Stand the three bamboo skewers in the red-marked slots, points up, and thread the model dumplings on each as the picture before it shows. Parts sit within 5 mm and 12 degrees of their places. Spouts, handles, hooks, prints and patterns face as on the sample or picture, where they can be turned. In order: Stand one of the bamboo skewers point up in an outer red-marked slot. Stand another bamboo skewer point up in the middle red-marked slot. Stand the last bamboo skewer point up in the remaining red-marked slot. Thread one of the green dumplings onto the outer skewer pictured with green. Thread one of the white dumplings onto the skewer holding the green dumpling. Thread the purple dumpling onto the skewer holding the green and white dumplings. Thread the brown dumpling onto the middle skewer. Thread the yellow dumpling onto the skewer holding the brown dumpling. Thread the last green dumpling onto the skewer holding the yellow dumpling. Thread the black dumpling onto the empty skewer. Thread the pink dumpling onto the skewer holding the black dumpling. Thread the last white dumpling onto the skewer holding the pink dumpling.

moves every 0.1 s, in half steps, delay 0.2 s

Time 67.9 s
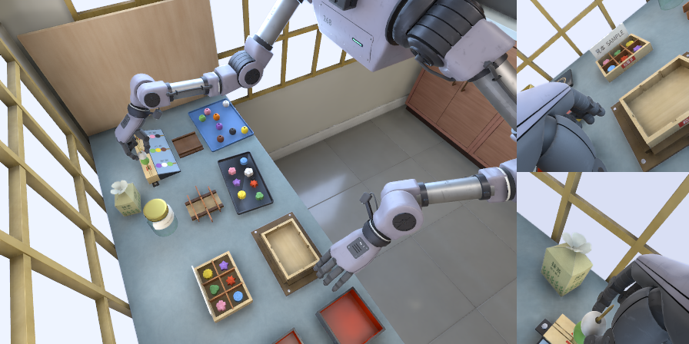C553 R395684407508599490422500438014t515525624i522562626m505545562r488543556l472541551e485638456 L547685316500600500588500547096t515512623i526395624m505394625r484394622l460398603e645611339

Rt500499500
Rt500499500i500501500
R500498500t500498500
R500482500t500495500i501505500m500500501r500499501l500500501
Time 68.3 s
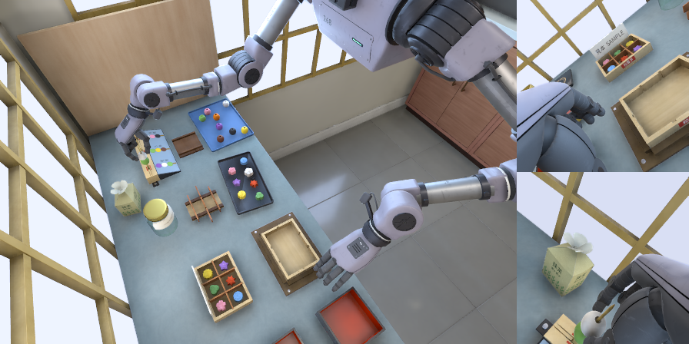C553 R395684407508599490422500438017t516523624i522564626m505545562r488543556l472541551e485637456 L547685316500600500588500547096t515512623i526395624m505394625r484394622l460398603e645611339

R500462500500502500500t500492500i501510500m500499505r500498505l500499504
R498434500t499492500i501511500m500498507r500499505l501497505
R504418504t499496500i501508500m500498508r500499505l501498506
R531434529t499500500m500500506r500499505l500499505
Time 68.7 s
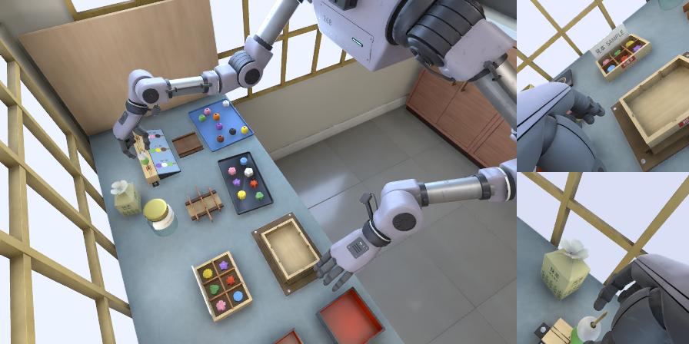C553 R395676407508599490421500438028t516516624i523573626m505544567r488542559l473539554e485637455 L547685316500600500588500547096t515512623i526395624m505394625r484394622l460398603e645611339

R560470558m500500504r500499504l500500503
R579510577t500501500m500500503r500499504
R583530581
R585540583l500500501
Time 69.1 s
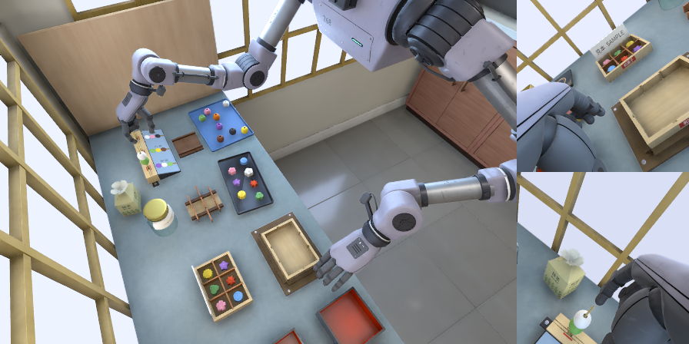C553 R405668417507599490421499439029t515516624i523577626m505543573r489541565l473538559e493645462 L547685316500600500588500547096t515512623i526395624m505394625r484394622l460398603e645611339

R585540579
R585542581
R585540581
R585540583
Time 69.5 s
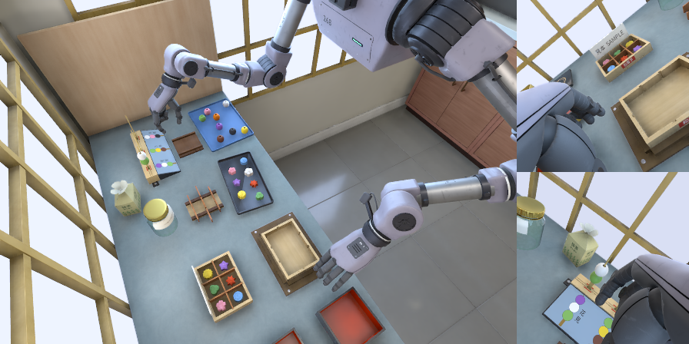C553 R423676435507599490421499439029t515516624i523577626m505543574r489540566l473538560e510655481 L547685316500600500588500547096t515512623i526395624m505394625r484394622l460398603e645611339

R585540581
R581544579
R579550577
R566558564
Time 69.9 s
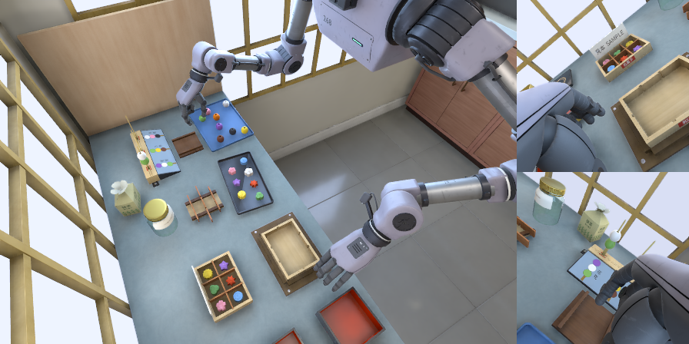C553 R442685452508599490421500438029t515516624i523577626m505543574r489540566l473538560e528655506 L547685316500600500588500547096t515512623i526395624m505394625r484394622l460398603e645611339

R552562548
R529554527
R512540512
R502522502
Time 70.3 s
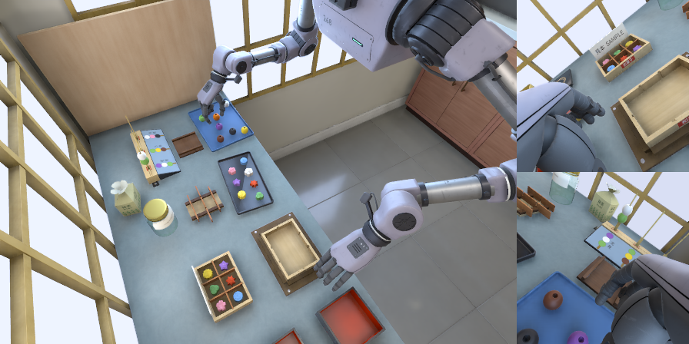C553 R453697463508599490421500438029t515516624i523577626m505543574r489540566l473538560e539650521 L547685316500600500588500547096t515512623i526395624m505394625r484394622l460398603e645611339

hold
hold
hold
R500514498t500504500i500496500
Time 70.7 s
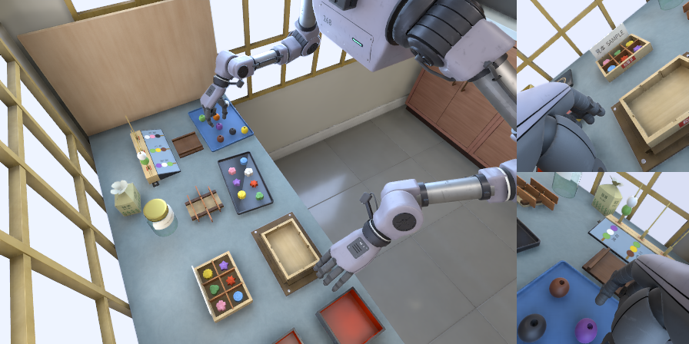C553 R453700463508599490421500438029t515516624i523577626m505543574r489540566l473538560e540650520 L547685316500600500588500547096t515512623i526395624m505394625r484394622l460398603e645611339

R498528498t500505500i499495500
R500532498t500505500i499495500
R500526500t500504500i499495500
R500514500t500504500i499495500
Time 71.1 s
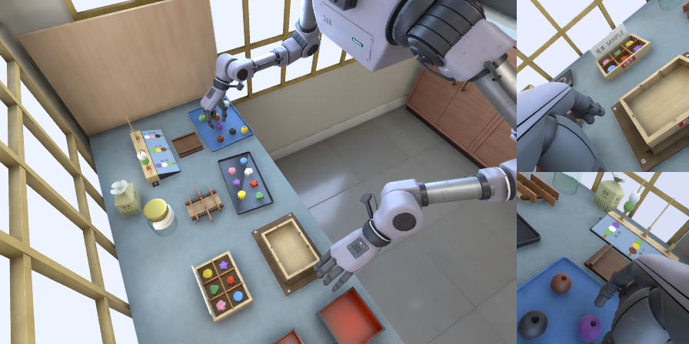C553 R453704463508599490421500438023t515520624i523572626m505543574r489540566l473538560e541651518 L547685316500600500588500547096t515512623i526395624m505394625r484394622l460398603e645611339

Rt500504500i500495500
Rt500504500i499495500
Rt500504500i500495500
Rt500504500i500495500
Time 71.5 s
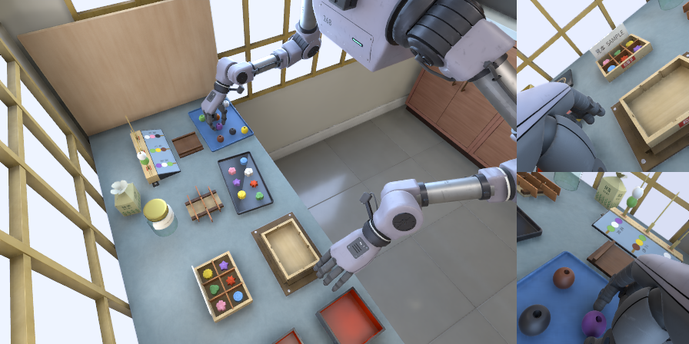C553 R453706463508599490421500438016t515524624i522566626m505543574r489540566l473538560e541651517 L547685316500600500588500547096t515512623i526395624m505394625r484394622l460398603e645611339

Rt500501500i500498500
Rt501505499i500494498m500500499r500500499l500500499
R500498500t501510497i499490496m500500497r500500497l500500497
R500484500t501512497i499489496
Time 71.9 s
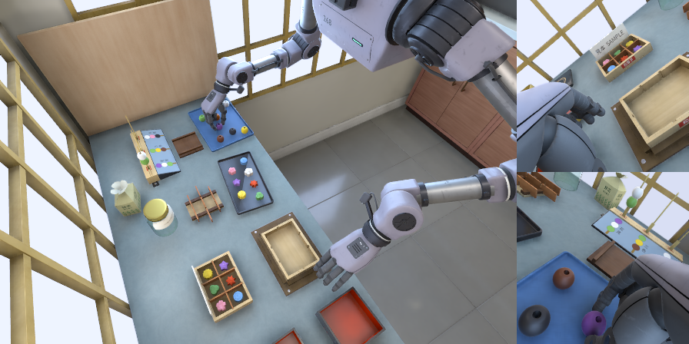C553 R453706463508599490421500438013t515525625i522564626m505543574r489540566l473538559e541651517 L547685316500600500588500547096t515512623i526395624m505394625r484394622l460398603e645611339

R498462498m500500497r500500497
R486438489t502512497i499489497m500500497r500500497l500500498
R471422475m500500497l500500498
R448420454m500500497r500500497l500500498
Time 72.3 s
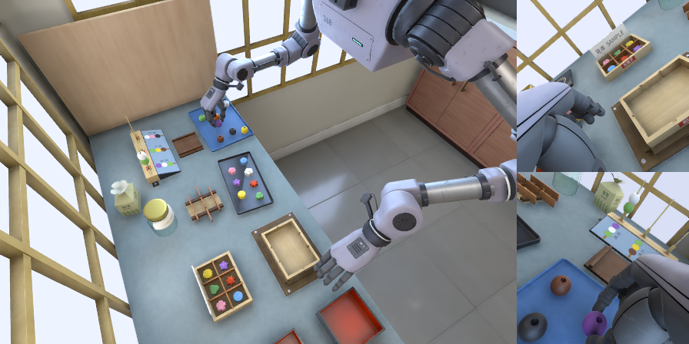C553 R452699462508599490421500438012t514526624i522563625m505543570r489540562l473538556e539651519 L547685316500600500588500547096t515512623i526395624m505394625r484394622l460398603e645611339

R432430437m500500497l500500498
R423440427m500500497r500501497l500501498
R419448425
R417450425t503511498m500500497r500501498l500501498
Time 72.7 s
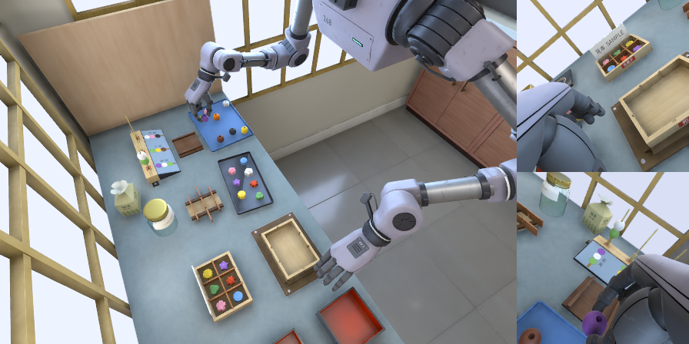C553 R439683450508599489421500438012t514527624i522563626m505543566r488541559l473538554e524656503 L547685316500600500588500547096t515512623i526395624m505394625r484394622l460398603e645612339

R417450425
R415452423m500501498r500501498l500501498
R417456425
R415460425
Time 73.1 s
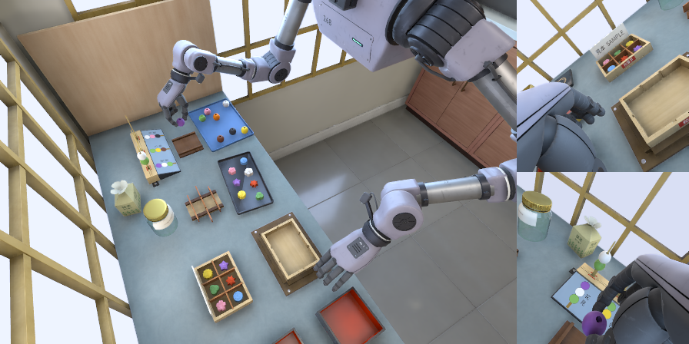C553 R421672433509599490421500438012t514526624i522563626m505543563r488542557l472539552e505654479 L547685316500600500588500547096t515512623i526395624m505394625r484394622l460398603e645612339

R413468425
R416480431
R426490439
R446498456
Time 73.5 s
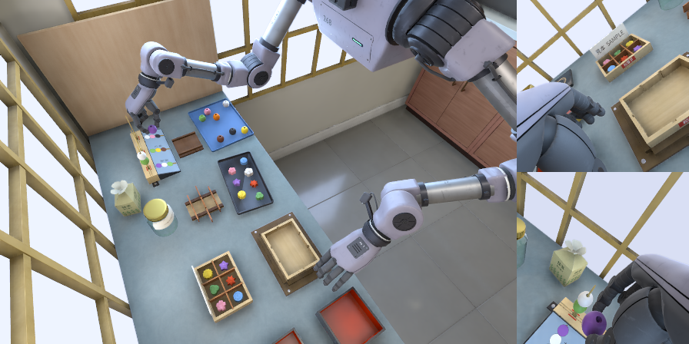C553 R402665417509599490421501438012t514526624i522563626m505544563r488542556l472540551e489643462 L546685316500600500588500547096t515512623i526395624m505394625r484394622l460398603e646612339

R465502473
R482506489
hold
hold
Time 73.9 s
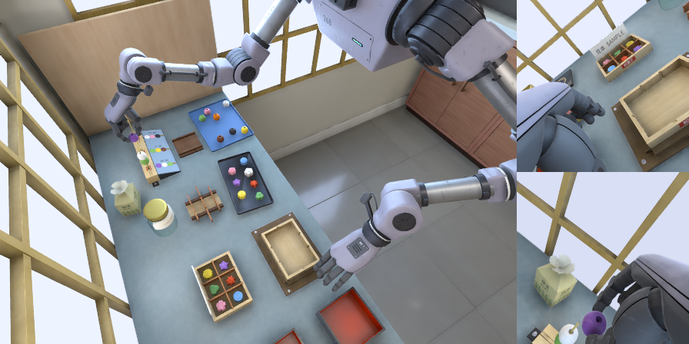C553 R393665410509599490421500438012t514526624i522563626m505544563r488542556l472540551e482635456 L547685316500600500588500547096t515512623i526395624m505394625r484394622l460398603e645611339

hold
R504500494
R506502488
R509504486
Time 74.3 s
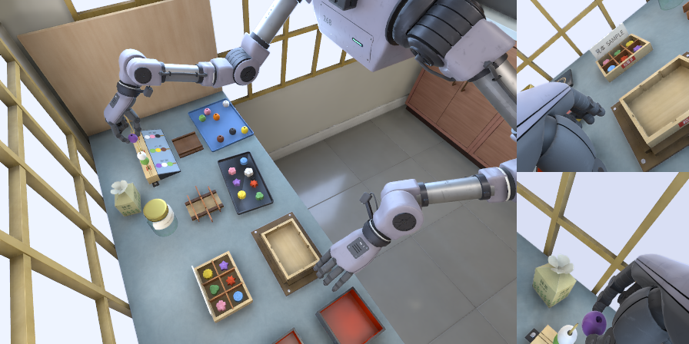C553 R394665410508599490421500438012t514526624i522563626m505544563r488542556l472540551e482636456 L547685316500600500588500547096t515512623i526395624m505394625r484394622l460398603e645611339

R508504488
R504506492
R502508496
R500514498
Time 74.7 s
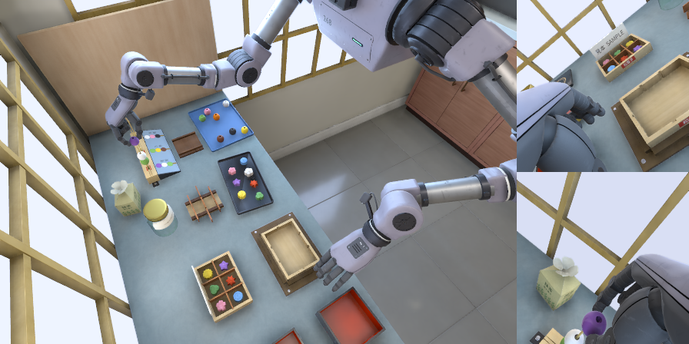C553 R395666407508599490421500438012t514526624i522563626m505544563r488542556l472540551e483636455 L547685316500600500588500547096t515512623i526395624m505394625r484394622l460398603e645611339

R500520500
R500530500
R500538502
R500534500
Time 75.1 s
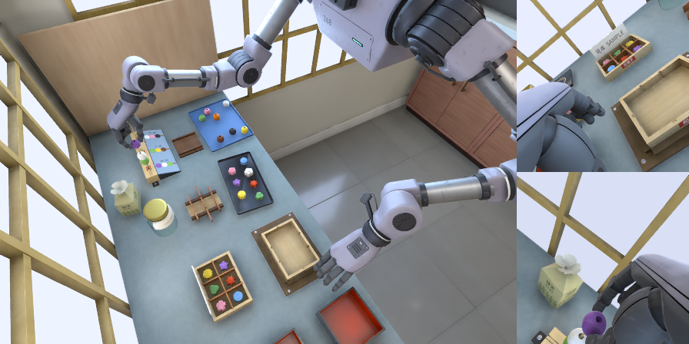C553 R395671407508599490421500438012t514526624i522563626m505544563r488542556l472540551e484637455 L547685316500600500588500547096t515512623i526395624m505394625r484394622l460398603e645611339

R502526500
R502514500
R500506500
hold
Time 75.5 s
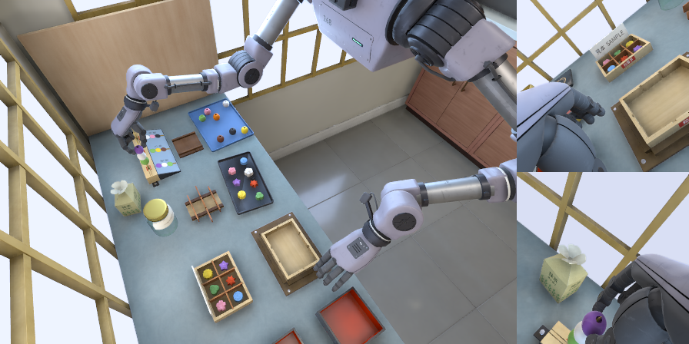C553 R395677407508599490421500438012t514526624i522563626m505544563r488542556l472540551e485637455 L547685316500600500588500547096t515512623i526395624m505394625r484394622l460398603e645611339

hold
R500498500
hold
R500500500t502506499i500494498
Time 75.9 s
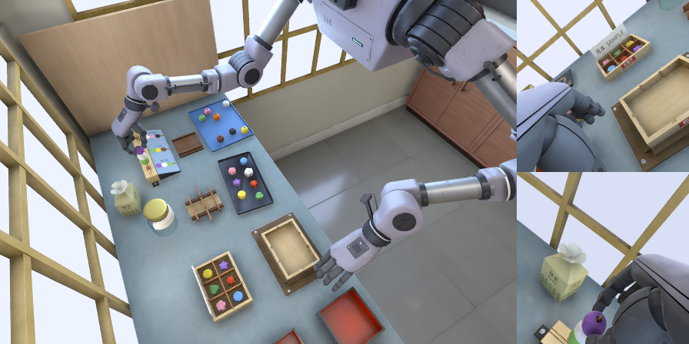C553 R395677407508599490421500438012t514526624i522563626m505544563r488542556l472540551e485637455 L547685316500600500588500547096t515512623i526395624m505394625r484394622l460398603e645611339

R500502500500498500500t499500500i500499500
Rt500499500i500501500
hold
Rt500499500i500501500
Rt500499500i500501500
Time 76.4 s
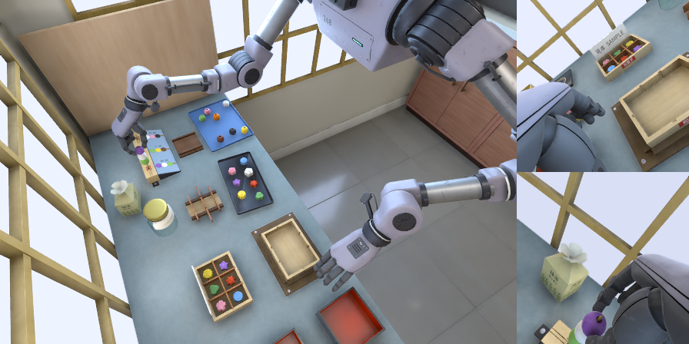C553 R395677407508599490422500438015t514525625i522565626m505544563r488542556l472540551e485637455 L547685316500600500588500547096t515512623i526395624m505394625r484394622l460398603e645611339

R500492500t500495500i500505500m500500501r500500501
R500474500t501493500i501509500m500499505r500499505l500499504
R508456504500502500500t501491500i501511500m500500506r500497506
R522442513t501495500m500500506r500498507l500499504
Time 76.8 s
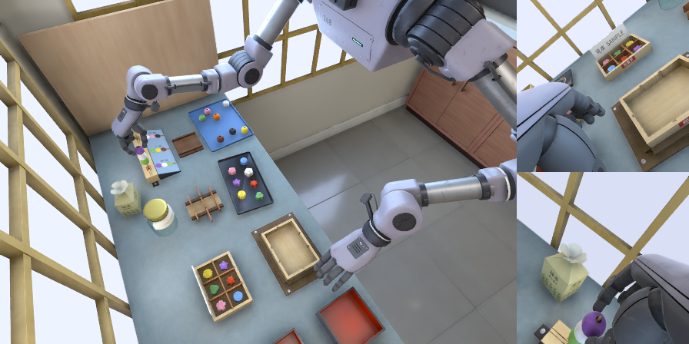C553 R395676407508599490422500438019t514522625i522568626m505544564r488542556l472540551e484637455 L547685316500600500588500547096t515512623i526395624m505394625r484394622l460398603e645611339

R545460528m500500506r500499505l500499504
R572498547498502498500m500500505r500500504l500499504
R592532561496504496500
R600544566496504496500l500499502
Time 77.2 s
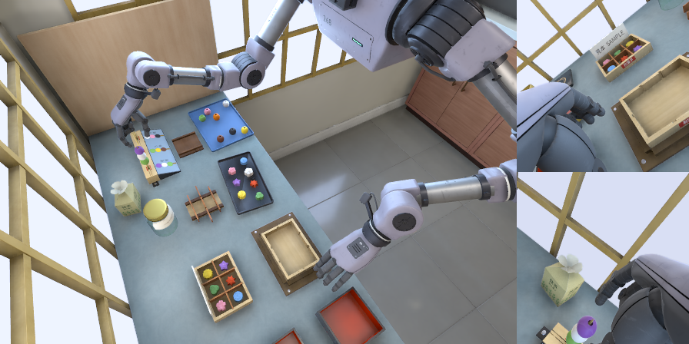C553 R402666411507599489421499439030t515516625i523577626m505543572r489540564l473538557e492643459 L546685316500600500588500547096t515512623i526395624m505394625r484394622l460398603e645611339

R596544562496504496500
R596544562496504496500l500500501
R596546564496504496500
R594544561496504496500
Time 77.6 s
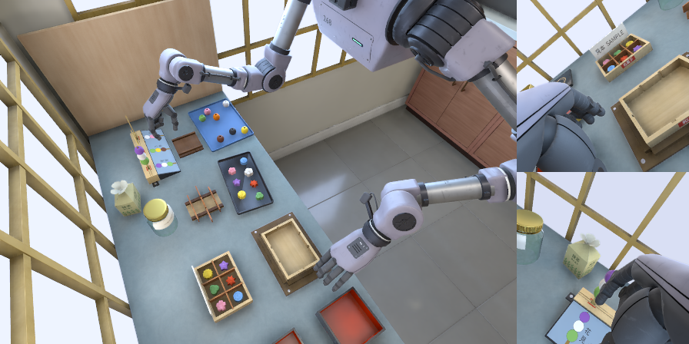C553 R423675425509599486419499441030t515515625i523577626m505544574r489540566l473537559e512655473 L546685316500600500588500547096t515512623i526395624m505394625r484394622l460398603e645611339

R596546562496504496500
R592550559496502496500
R582558553496502496500
R563562542
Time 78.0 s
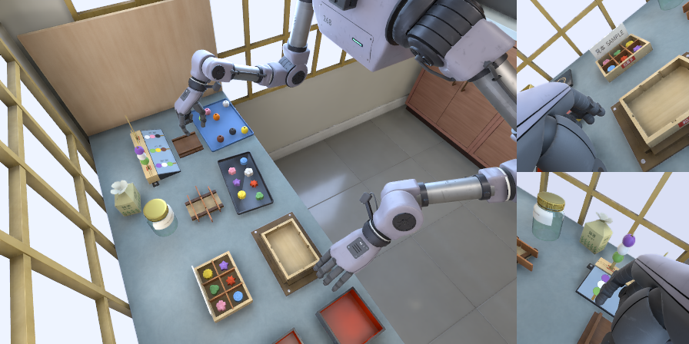C553 R443684438511598483417499444030t515515625i523577626m505544574r489540566l473538560e534658489 L547685316500600500588500547096t515512623i526395624m505394625r484394622l460398603e645611339

R543560528498502498500
R524548513
R506530504
hold
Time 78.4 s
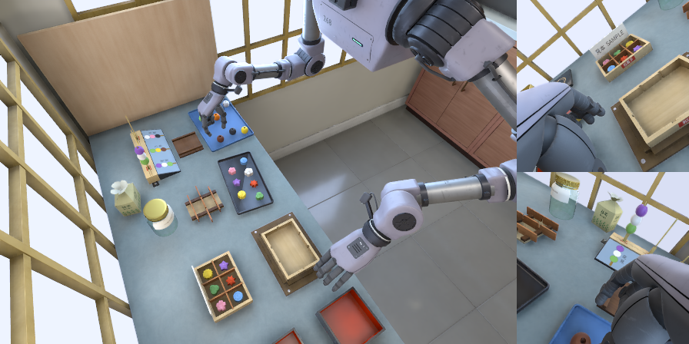C553 R455697446512597481416500445030t515515625i523577626m505544574r489540566l473538560e545656498 L547685316500600500588500547096t515512623i526395624m505394625r484394622l460398603e645611339

R500502500
hold
R500500500
R498508500t500504500i500496500
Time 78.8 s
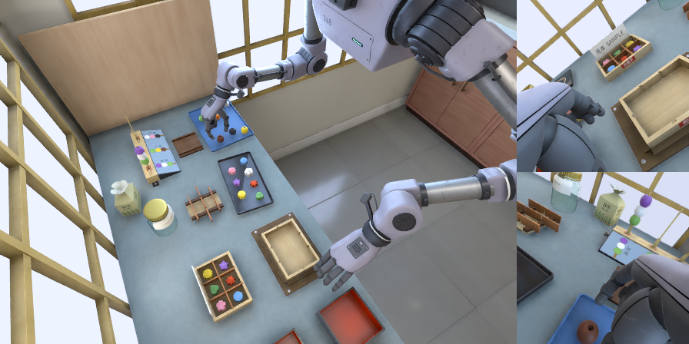C553 R456700446512597481416500445030t515515625i523577626m505544574r489540566l473538560e545656498 L547685316500600500588500547096t515512623i526395624m505394625r484394622l460398603e645611339

R498524500t500505500i500494500
R498530498t500505500
R500530498t500505500i500494500
R500520500t500504500i500494500
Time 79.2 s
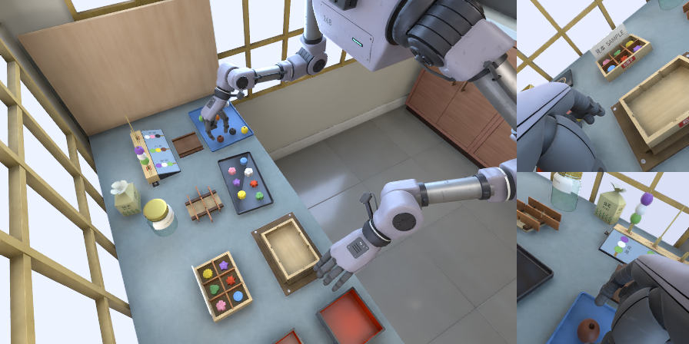C553 R456703446512597481416500445024t515519625i523573626m505544574r489540566l473538560e545656498 L547685316500600500588500547096t515512623i526395624m505394625r484394622l460398603e645611339

Rt500504500i500494500
R500502500t500505500i500494500
R500502500t500505500i500494500
Rt500502500
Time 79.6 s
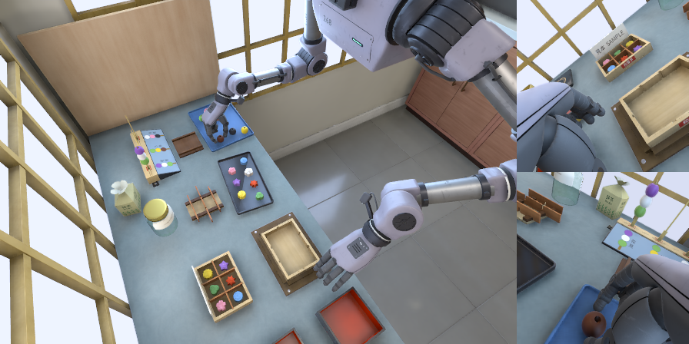C553 R456706446512597481416500445016t515524625i522566626m505544574r489540566l473538560e545656498 L547685316500600500588500547096t515512623i526395624m505394625r484394622l460398603e645611339

Rt500504499i499495498l500500499
Rt500509498i499491497m500500498r500501498l500500498
Rt501513497i499488496m500500497r500500497l500500497
R500492500i499489496m500500497r500500497
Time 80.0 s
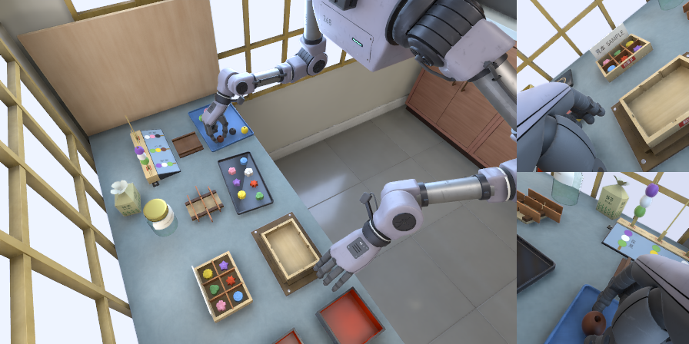C553 R455706446512597481416500445014t515525625i522564626m505544574r489540566l473538559e545656498 L547685316500600500588500547096t515512623i526395624m505394625r484394622l460398603e645611339

R500474500t502513497i499488496m500500497r500500497l500500498
R492452500m500500497r500500497l500500498
R478432497m500500497l500500498
R452422494m500500497r500501497l500500498
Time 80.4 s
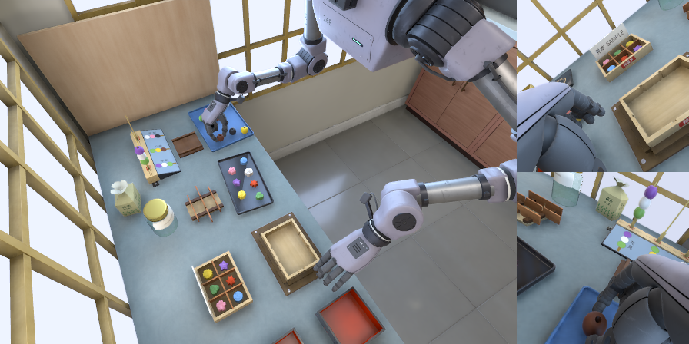C553 R456703446512597481416500445012t514526624i522563625m505544570r489540562l473538556e544656498 L547685316500600500588500547096t515512623i526395624m505394625r484394622l460398603e645611339

R426422491
R406428489t503513497m500500497r500501497l500501498
R396440488
R396450488m500500497r500501498l500501498
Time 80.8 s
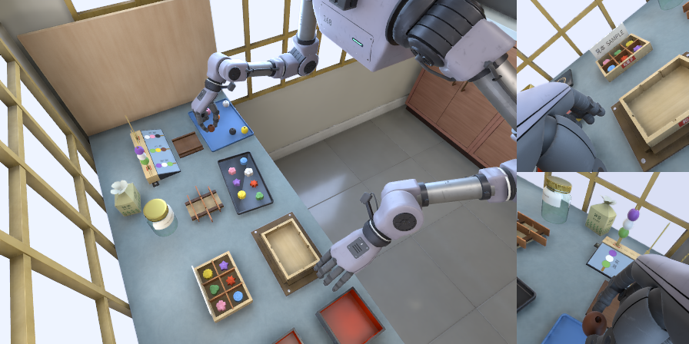C553 R444687445512597481416500445012t514526624i522563625m505544566r488541558l473538554e527657498 L547685316500600500588500547096t515512623i526395624m505394625r484394622l460398603e645611339

R394450488
R392450486
R393450484m500501499r500501499l500501499
R395456480
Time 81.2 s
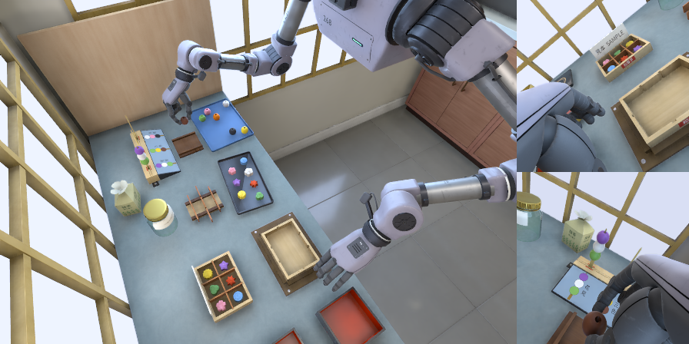C553 R421675442513597481416500445012t514526624i522563625m505544563r488542556l473539552e503652493 L547685316500600500588500547096t515512623i526395624m505394625r484394622l460398603e645611339

R393464474
R399474466
R411484461
R433496464
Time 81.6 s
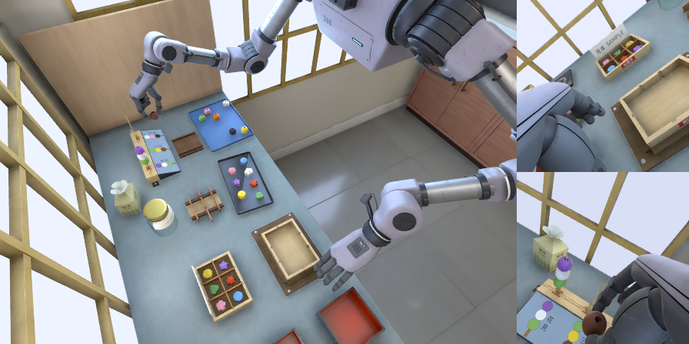C553 R397666437513597481416500445013t514526624i522563625m505545563r488543555l472540551e483642482 L547685316500600500588500547096t515512623i526395624m505394625r484394622l460398603e646611339

R455502472
R477504481
hold
hold
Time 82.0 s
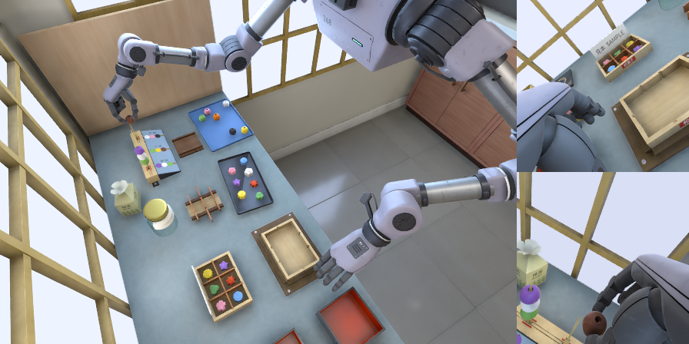C553 R384665430513597481416500445013t514526624i522563625m505545563r488543555l472540551e474634473 L546685316500600500588500547096t515512623i526395624m505394625r484394622l460398603e645611339

hold
hold
R502502492
R505502484
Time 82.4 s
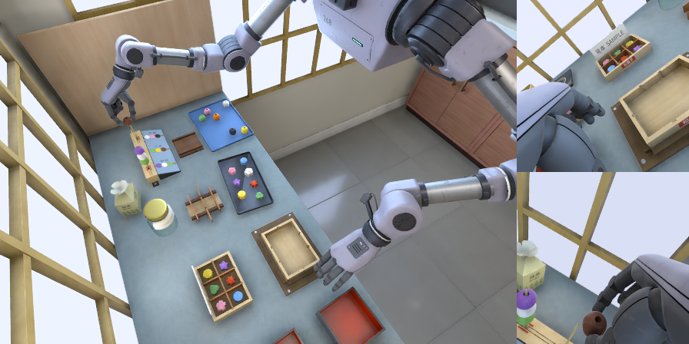C553 R384665429512597481416500445013t514526624i522563625m505545563r488543555l472540551e474634473 L547685316500600500588500547096t515512623i526395624m505394625r484394622l460398603e645611339

R505504482
R505504484
R504506490
R502508496
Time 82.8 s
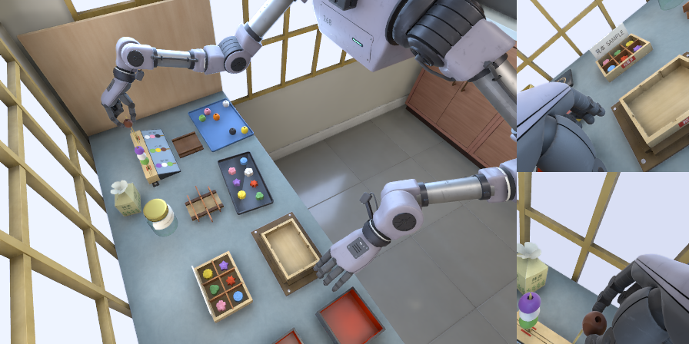C553 R385666426512597481416500445013t514526624i522563625m505545563r488543555l472540551e475635470 L547685316500600500588500547096t515512623i526395624m505394625r484394622l460398603e645611339

R500514498
R500520500
R502530500
R500538500
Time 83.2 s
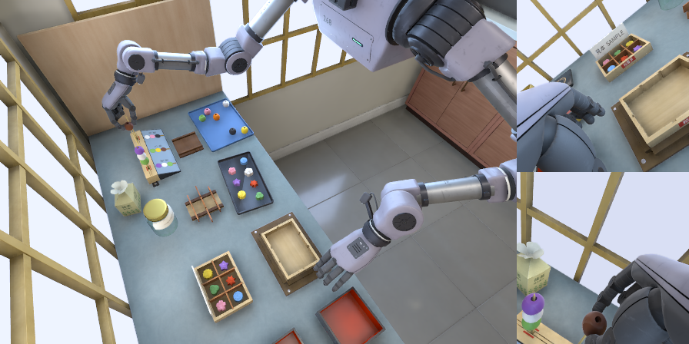C553 R385668425512597481416500445013t514526624i522563625m505545563r488543555l472540551e476635470 L547685316500600500588500547096t515512623i526395624m505394625r484394622l460398603e645611339

R500552498
R500562498
R502562500
R502558500
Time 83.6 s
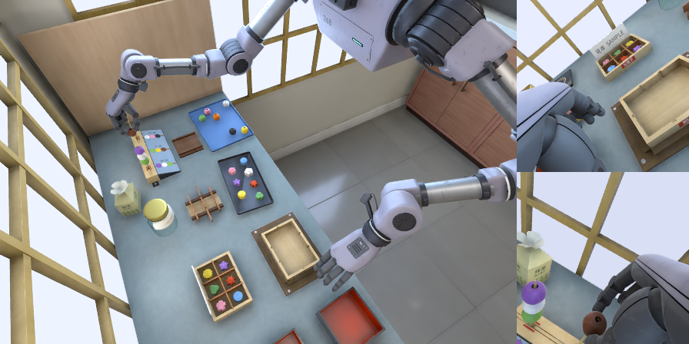C553 R385678425512597481416500445013t514526624i522563625m505545563r488543555l472540551e477636469 L547685316500600500588500547096t515512623i526395624m505394625r484394622l460398603e645611339

R500546500
R500530500
R500514500
hold
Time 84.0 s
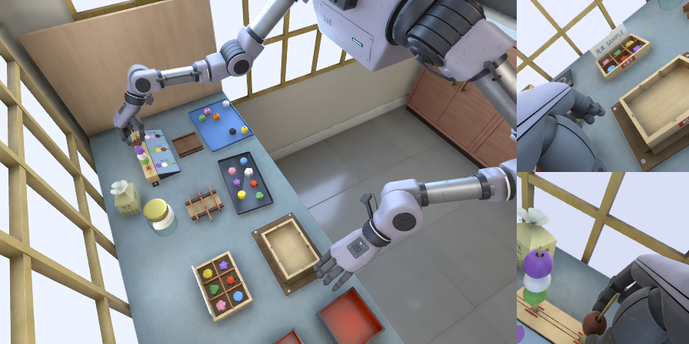C553 R386689425512597481416500445013t514526624i522563625m505545563r488543555l472540551e477636469 L547685316500600500588500547096t515512623i526395624m505394625r484394622l460398603e645611339

hold
hold
Rt502507499i499494499
R500502500500498500500t500499500i500499500
Ri500501500
